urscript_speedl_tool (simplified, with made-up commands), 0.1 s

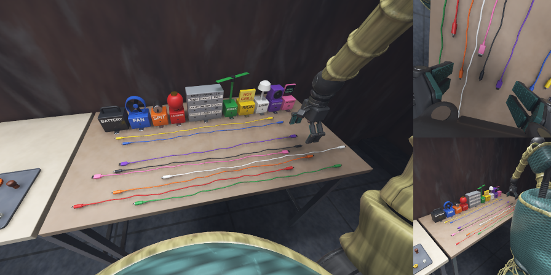R 416 484 527, 4 100 1, -18 0 98, 112. Base. Head -13 44. Camera 590, 0 70 71, 100 0 0

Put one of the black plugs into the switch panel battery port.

speedl(in_tool([0.010, 0.003, 0.115, 0.00, 0.00, 0.00]), a=5)
rq_move(91)
set_base([0.000, 0.000, 0.00])
set_head([0.00, 0.00])
